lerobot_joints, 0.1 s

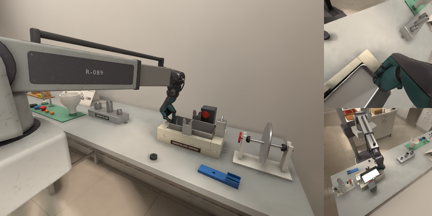R joints 17 83 169 10 -84 -109, 659 -182 92, 5 -46 -89, 0 89 -46, 0, tips 16 42 120, 20 57 121, 6 55 121, -8 29 70, -17 29 62. Torso joints 679. Base. Camera -76 -400 416, 89 34 -31, 36 -93 3
{"j1.pos": 17.1, "j2.pos": 83.2, "j3.pos": 168.6, "j4.pos": 9.9, "j5.pos": -84.1, "j6.pos": -109.5, "grip.pos": 0, "thumb_x.pos": 15.9, "thumb_y.pos": 41.9, "thumb_z.pos": 120.4, "index_x.pos": 19.8, "index_y.pos": 56.8, "index_z.pos": 121.4, "middle_x.pos": 5.9, "middle_y.pos": 54.8, "middle_z.pos": 121.2, "ring_x.pos": -7.9, "ring_y.pos": 28.8, "ring_z.pos": 70.1, "little_x.pos": -16.8, "little_y.pos": 29.3, "little_z.pos": 62.1, "t1.pos": 678.7, "forward.pos": 0.0, "left.pos": 0.0, "turn_left.pos": 0.0}

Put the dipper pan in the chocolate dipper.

{"j1.pos": 16.9, "j2.pos": 83.3, "j3.pos": 167.6, "j4.pos": 9.5, "j5.pos": -84.1, "j6.pos": -109.3, "grip.pos": 0, "thumb_x.pos": 16.2, "thumb_y.pos": 41.3, "thumb_z.pos": 120.3, "index_x.pos": 21.8, "index_y.pos": 57.8, "index_z.pos": 121.4, "middle_x.pos": 5.8, "middle_y.pos": 55.6, "middle_z.pos": 121.2, "ring_x.pos": -8.9, "ring_y.pos": 28.7, "ring_z.pos": 70.1, "little_x.pos": -15.4, "little_y.pos": 29.5, "little_z.pos": 61.9, "t1.pos": 678.7, "forward.pos": 0.1, "left.pos": -0.2, "turn_left.pos": 0.0}
